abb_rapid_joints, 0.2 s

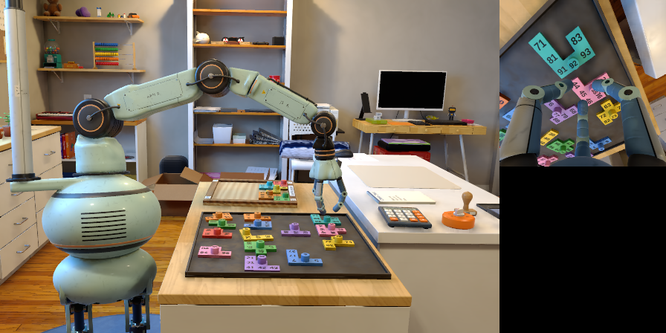R joints 114 68 53 10 58 53, -324 -639 792, -5 -7 -100, -99 -14 6, 34, tips 0 -25 147, 21 13 147, -22 13 147. Torso joints 191. Base. Camera -1521 -6 1197, 93 -30 -21, -30 -95 2
MoveAbsJ [113.5,68.3,53.0,10.2,58.4,53.3], vmax, fine, tool0;
g_MoveTo 34.4;
Set_thumb [0.0,-25.4,146.9];
Set_index [21.3,12.8,147.0];
Set_middle [-21.9,12.8,146.7];
Set_torso [190.5];
Set_base [0.0,0.0,0.0];

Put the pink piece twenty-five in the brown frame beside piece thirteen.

MoveAbsJ [115.7,72.0,47.5,10.2,59.9,48.4], vmax, fine, tool0;
Set_index [21.3,13.0,146.9];
Set_middle [-22.1,12.9,146.7];
